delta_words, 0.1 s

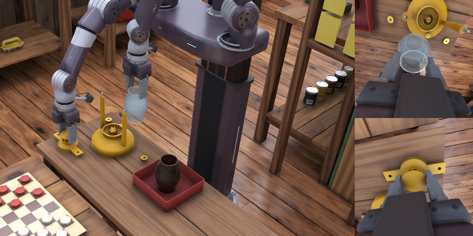R -301 1134 1429, 0 100 -1, -69 1 72, 51. L -68 963 1483, 1 100 -1, -69 1 72, 57. Base. Camera 1983, 4 58 81, 100 -8 0

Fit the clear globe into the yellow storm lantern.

R down 1 close 10 L left 42 down 4 near 7 tipaway 0 close 6 B500500500
